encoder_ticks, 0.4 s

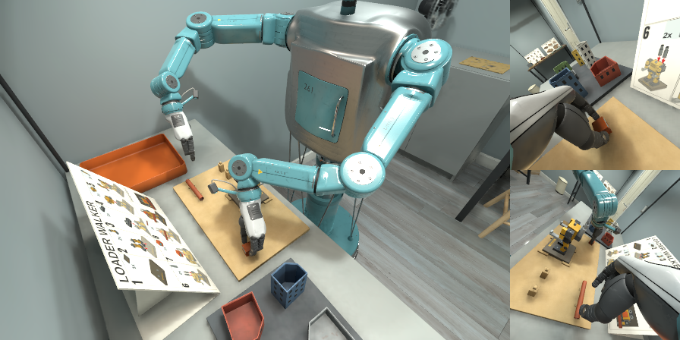R joints 101 45 -113 86 124 -44 -49, 523 -187 946, -4 -1 -100, 30 95 -2, 25, tips 15 19 124, 15 75 125, 6 44 74. L joints 61 14 -73 77 22 -109 138, 546 161 841, 21 -3 -98, -15 -99 0, 15, tips 15 -25 124, 15 -67 126, 6 -43 74. Torso joints 324. Base. Camera 736 489 1465, -42 -61 -67, -80 60 -4
3199,2562,766,3028,3460,1542,1493,25,15,19,124,15,75,125,6,44,74,2738,2209,1216,2919,2293,812,3617,15,15,-25,124,15,-67,126,6,-43,74,324,0,0,2048

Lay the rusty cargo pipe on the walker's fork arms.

3213,2529,668,3018,3462,1691,1831,25,16,20,124,16,75,125,6,44,74,2734,2207,1214,2912,2290,820,3619,0,18,-50,116,20,-39,115,6,-43,72,325,0,0,2048
